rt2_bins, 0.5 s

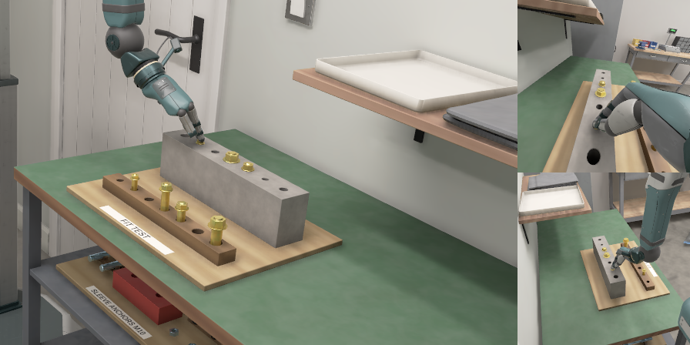R 590 184 125, 20 51 -84, 94 -33 3, 0, tips 18 40 124, 17 51 125, 7 44 70. Base. Camera 1711 -801 657, -64 67 -37, 69 72 11

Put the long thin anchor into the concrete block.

0 132 122 155 127 129 126 221 128 109 130 126 150 129 128 128 130 128 128 128
